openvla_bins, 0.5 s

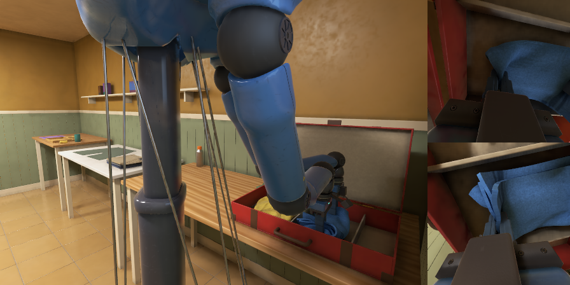R 404 318 849, 9 96 26, 66 -25 71, 10. L 519 298 977, 0 100 8, -67 6 -74, 9. Base. Camera 1308, 0 -99 -16

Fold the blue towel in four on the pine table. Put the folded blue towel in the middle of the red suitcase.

127 138 129 127 128 130 14 128 137 129 128 128 128 16 128 128 128
